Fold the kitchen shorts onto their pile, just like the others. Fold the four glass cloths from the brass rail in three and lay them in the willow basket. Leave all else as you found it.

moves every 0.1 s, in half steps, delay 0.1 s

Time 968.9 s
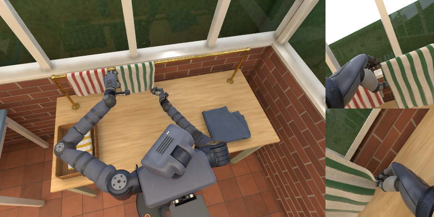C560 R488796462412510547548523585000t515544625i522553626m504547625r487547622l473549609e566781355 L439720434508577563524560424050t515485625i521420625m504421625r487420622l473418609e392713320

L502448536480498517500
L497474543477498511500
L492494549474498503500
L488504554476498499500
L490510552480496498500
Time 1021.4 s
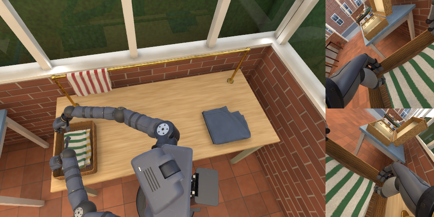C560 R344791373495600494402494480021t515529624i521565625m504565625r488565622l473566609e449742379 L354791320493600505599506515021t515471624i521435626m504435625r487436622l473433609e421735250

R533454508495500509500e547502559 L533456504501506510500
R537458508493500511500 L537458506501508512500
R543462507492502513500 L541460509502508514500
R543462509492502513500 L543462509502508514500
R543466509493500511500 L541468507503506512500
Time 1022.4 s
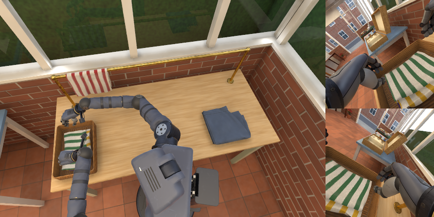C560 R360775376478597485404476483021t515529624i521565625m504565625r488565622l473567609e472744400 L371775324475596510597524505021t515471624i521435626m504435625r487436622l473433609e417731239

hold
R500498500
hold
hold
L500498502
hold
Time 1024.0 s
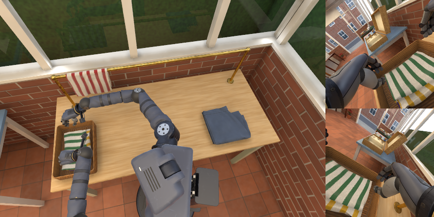C560 R360775376478597485404476483021t515529624i521565625m504565625r488565622l473567609e471730405 L371775324476596510597524505021t515471624i521435626m504435625r487436622l473433609e417731240

Re497460506
Re497462504
Re494462503
Re492462501
Re496462500
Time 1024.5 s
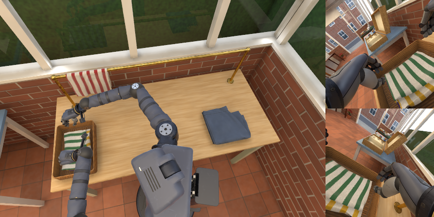C560 R360775376478597485404476483021t515529624i521565625m504565625r488565622l473567609e470720406 L371775324476596510597524505021t515471624i521435626m504435625r487436622l473433609e417731240

hold
hold
hold
R505494495498502502500t500498500i500502500m500502500r500503500l500503500e504488503 L501494494502502502500t500501500i500499500m500499500r500498500l500499500
R513484488497504506500t500489500i500511500m500511500r500510500l500511500 L504484485505506505500t500510500i500490500m500490500r500490500l500490500
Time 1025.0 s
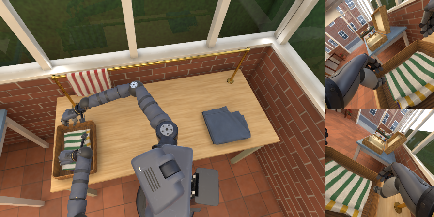C560 R361774375477596485404475484023t515528624i521566625m504566625r488566622l473568609e470716406 L371774323475596511597525504022t515472624i521435626m504435625r487434622l473432609e417731239

R524472481493508509500t500486500i500514500m500514500r500514500l500513500 L509472475507512509500t500515500i500486500m500485500r500489500l500486500
R533466474489510511500l500511500 L514464466510516513500r500489500
R538458467486512516500m500506500 L515460460514518514500t500507500r500493500l500494500
R540458463486514516500l500503500 L515458458514520516500
R535466459484514516500t500499500r500501500 L511464456514522518500r500498500e502490413
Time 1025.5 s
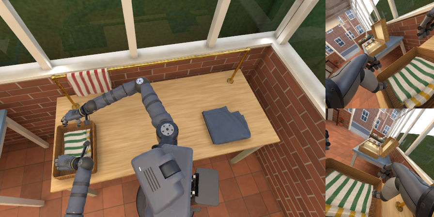C560 R369765368465591479407463496049t515515624i521579625m504579625r487579622l473581610e480715411 L374765315466591524593536494050t515486625i521421626m504420625r487421622l473418609e415730221

R527474460484514516500 L509474457516520516500
R520486461481516512500 L509488459519512508500
R511496460477516509500 L509498461522502499500
R509502461472516505500 L505502461524496495500
R510502463472516503500 L503502461523494493500
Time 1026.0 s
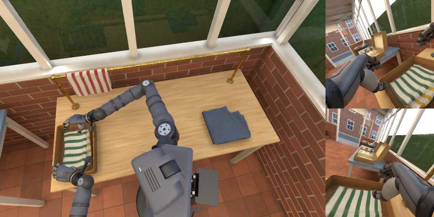C560 R373762356451581467413455520050t515514624i521579625m504579625r487580622l473582610e485726412 L376762304463582544590543495050t515486625i521421626m504420625r487421622l473418610e419733202

R510502463472516503500 L501502462525492491500
R509502461472516503500 L501500460525492491500e523514453
R509502461472514503500 L501502460525492491500e523510455
R507502461472514503500 L499502462525492491500
R508504463472516501500 L497504462525492491500
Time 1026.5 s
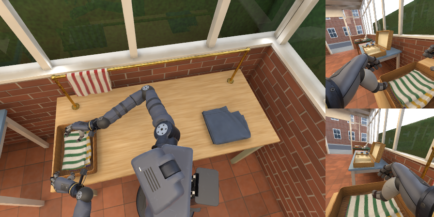C560 R375762345443569455418461543050t515514624i521579625m504579625r487580622l473582610e484735409 L377762294466573560593534511050t515486625i521421626m504420625r487421622l473418610e425737189

R509504461472516501500e488532483 L497502462525492491500
R507502461474516503500 L495502462525492491500
R507502461474514503500 L495502462525492491500
R507502461472514503500 L493504463525492491500
R507502461472516503500 L491502463525492491500
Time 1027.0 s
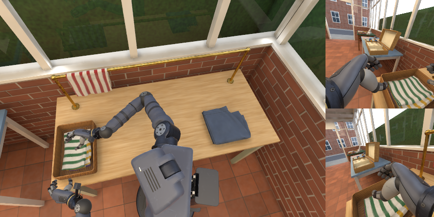C560 R377762336436556448426471561050t515514624i521579625m504580625r487580622l473582610e482745404 L375762286467561572594523524050t515486625i521421626m504420625r487421622l473418610e433742179

R505504461472516501500 L492502465523492491500
R505504461472516501500 L492502465523492491500e526504469
R504502463472516503500 L490502465525492491500e527504471
R504504463472516503500e484540464 L488502465525492493500e527506475
R503502461474514503500 L486504465525492491500
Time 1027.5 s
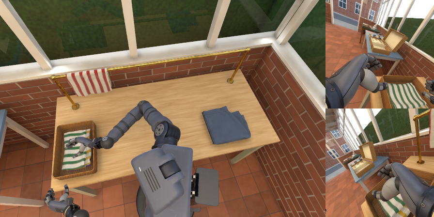C560 R378762326427541446437488577050t515514624i521579625m504580625r487580622l473582610e478758395 L373762277466547582594509534050t515486625i521421626m504420625r487421622l473418610e440744171

R503502461474514503500 L484504466525492491500
R501504462472516503500 L484502468525492491500
R501504462472516501500 L484502468525492491500
R500502466476514501500 L484502472523492493500
R499500472480512502500 L485504476519494494500e522524497
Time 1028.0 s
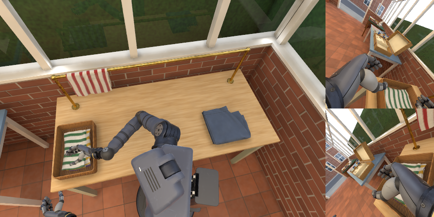C560 R378762315418525449449508586050t515514624i521579625m504580625r487580622l473582610e475769382 L368762267462529588591491542050t515486625i521421626m504420625r487421622l473418610e447746166

R499502478484508502500e503534455 L488502483513496494500e520524500
R500502484488506501500e510532463 L493502489510496497500e514518500
Re505518477 L497500494e506510501
hold
hold
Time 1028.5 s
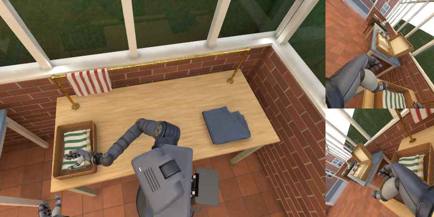C560 R378762312416521450452513587050t515514624i521579625m504580625r487580622l473582610e475775374 L366762265461524589589487543050t515486625i521421626m504420625r487421622l473418610e450750166

hold
B500500505
B500500517
B500500534
R500500496 L499500494 B500500550
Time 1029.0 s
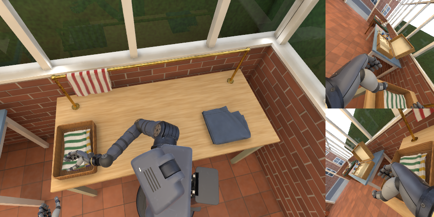C560 R376762303419521445446513583050t515514624i521579625m504580625r487580622l473582610e471775372 L367762255455524586586487549050t515486625i521421626m504420625r487421622l473418610e455750163

R499500494 B500500561
B500500567
L502500498 B500500566
B500500561
B500500550
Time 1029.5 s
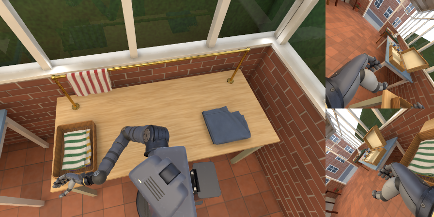C560 R374762267435521427428513568050t515514624i521579625m504580625r487580622l473582610e450775357 L377762219436524573573487567050t515486625i521421626m504420625r487421622l473418610e484750151

B500500536
L498500504 B500500518
R500500504 B504500504
R499500506 L497498506 B514500498
B527500498
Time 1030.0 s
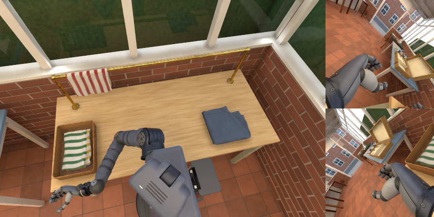C560 R373761261438521424425513565050t515514624i521579625m504580625r487580622l473582610e442775352 L378761213433524570569487571050t515486625i521421626m504420625r487421622l473418610e490750148

B539500499
B548500500
L496504498 B556500500
R500500500 B562500500
B565500499
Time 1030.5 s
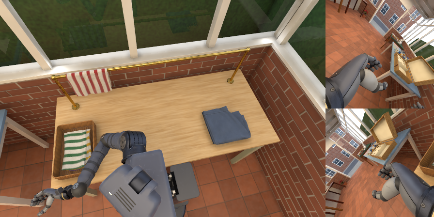C560 R343762255438521424425513565050t515514624i521579625m504580625r487580622l473582610e416775347 L348762207433524570569487571050t515486625i521421626m504420625r487421622l473418610e463750143

B564500499
B561500499
B556500500
B548500500
B538500500
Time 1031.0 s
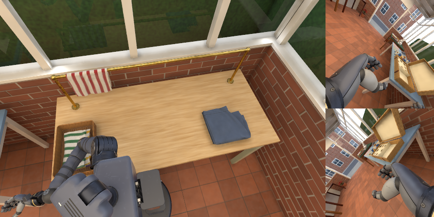C560 R315762249438521425425513565050t515514624i521579625m504580625r487580622l473582610e386775341 L320762201433524570570486571050t515486625i521421626m504420625r487421622l473418610e433750137

B527500500
B514500500
B504500498
B499500493
B499500485
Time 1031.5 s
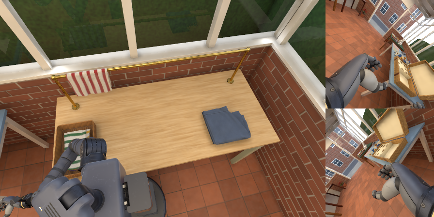C560 R308762250437521425426513566050t515514624i521579625m504580625r487580622l473582610e379775340 L313762202434524571570487570050t515486625i521421626m504420625r487421622l473418610e425750135

B500500477
B500500470
L496502502 B500500463
R502498504 B500500456
R502498504 B500500450
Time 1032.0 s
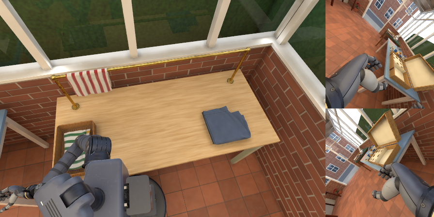C560 R308762270427521434436513575050t515514624i521579625m504580625r487580622l473582610e389775349 L306762221444524579579487560050t515486625i521421626m504420625r487421622l473418610e409750140

B500500445
L498500502 B500500439
R500500502500502500500 B500500434
B500500430
L502498502 B500500426
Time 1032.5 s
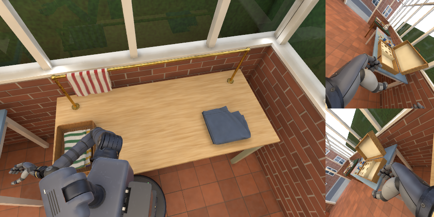C560 R313762305414521454456513589050t515514624i521579625m504580625r487580622l473582610e411775361 L300762259465524590591487539050t515486625i521421626m504420625r487421622l473418610e382750154

B500500422
B500500419
B500500417
L502500502500502500500 B500500416
B500500415
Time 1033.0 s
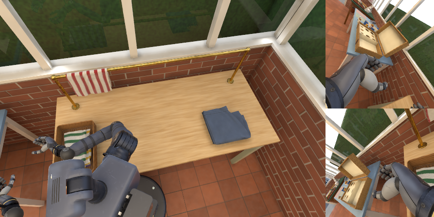C560 R333762346404521483485513598050t515514624i521579625m504580625r487580622l473582610e442775370 L306762306495524597599487509050t515486625i521421626m504420625r487421622l473418610e353750181

L500500500 B500500414
B500500415
B500500416
B500500418
B500500420
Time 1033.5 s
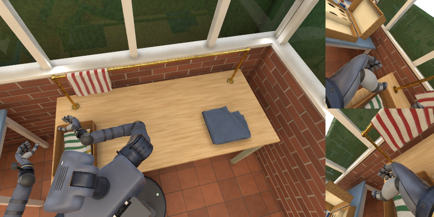C560 R364762380403521513516513598050t515514624i521579625m504580625r487580622l473582610e476775369 L326762350525524594597487478050t515486625i521421626m504420625r487421622l473418610e332750217

B500500423
B500500427
L500500498 B500500432
B500500437
B500500442
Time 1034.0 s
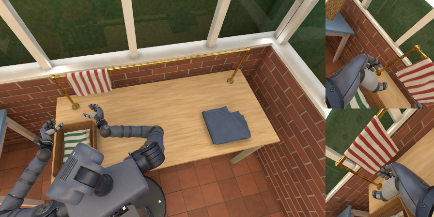C560 R394762398409521536539513591050t515514624i521579625m504580625r487580622l473582610e503775360 L350762378546524585589487456050t515486625i521421626m504420625r487421622l473418610e324750251

B500500447
R498500500 B500500453
L498498498 B500500460
B500500467
L498500498500498500500 B500500474
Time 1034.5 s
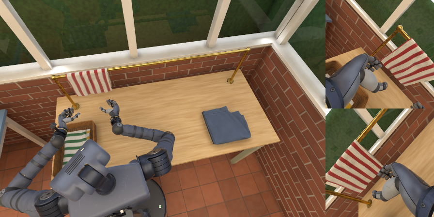C560 R417762406416521550553513584050t515514624i521579625m504580625r487580622l473582610e518775350 L370762394560524577580487442050t515486625i521421626m504420625r487421622l473418610e324750272

R498498498 B500500481
L500500498 B500500489
R498500498500498500500 L498498498
hold
R500500498500500500500
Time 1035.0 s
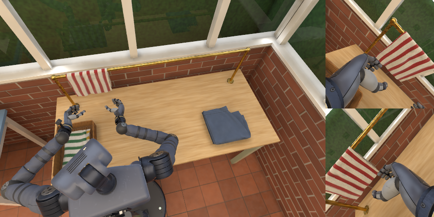C560 R422762407418521553556513582050t515514624i521579625m504580625r487580622l473582610e522775348 L375762396562524575578487439050t515486625i521421626m504420625r487421622l473418610e324750277

R500500500
hold
hold
R500502500 L500502500
R498508502 L498508502
R495518507498498502500e496514484 L495518507500500498500e508516499
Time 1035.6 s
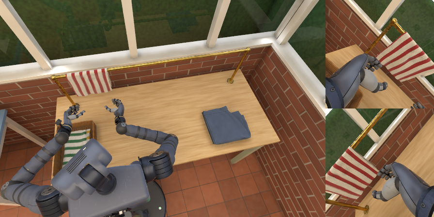C560 R422763408418521553556513582050t515514624i521579625m504580625r487580622l473582610e521775348 L375763397562524575578486439050t515486625i521421626m504420625r487421622l473418610e325751277

R494528515498498504500e490524471 L492528515500502496500e516526500
R490538521499498506500e487528463 L488538520500502496500
R489544526499496508500e481532460 L485544526500500496500
R488546532499496508500e475532457 L484546530497500494500e524532511
R488544536499498508500e469528463 L484544534497502494500
